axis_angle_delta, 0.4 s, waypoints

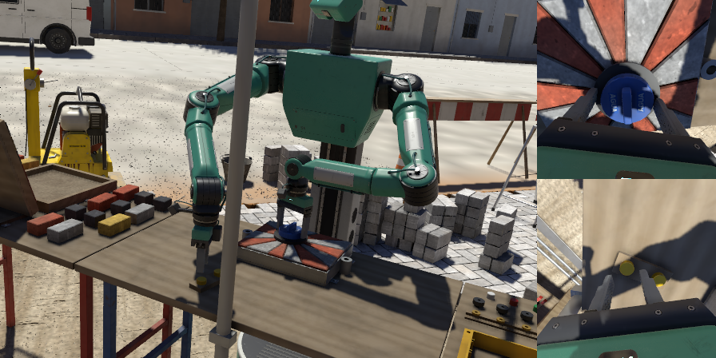R 737 -86 72, 0 -1 -100, -93 -36 0, 42. L 377 22 82, 1 0 -100, -29 -96 -1, 91. Base. Camera 1891 610 748, -87 -39 -30, -44 89 9

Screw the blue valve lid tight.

right position: 0.0 0.0 0.0
left position: 0.0 0.0 -0.1; rotation: -0.01 0.00 1.00 53.2
base: 0.0 0.0 0.0
